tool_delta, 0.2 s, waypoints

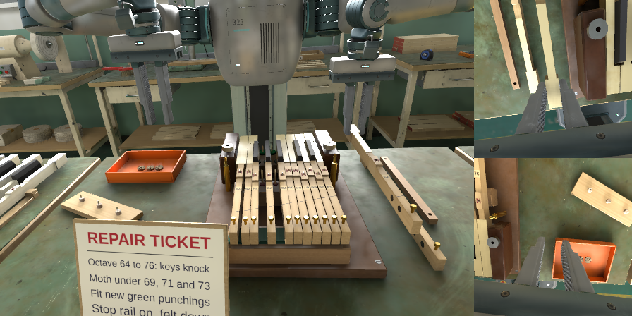R -178 202 608, 0 100 0, -99 0 16, 28. L 266 285 683, 0 100 0, -100 0 7, 22. Camera 372, -3 45 89, 100 7 0

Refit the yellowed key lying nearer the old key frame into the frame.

R500499501500500501500 L505580450500500499478
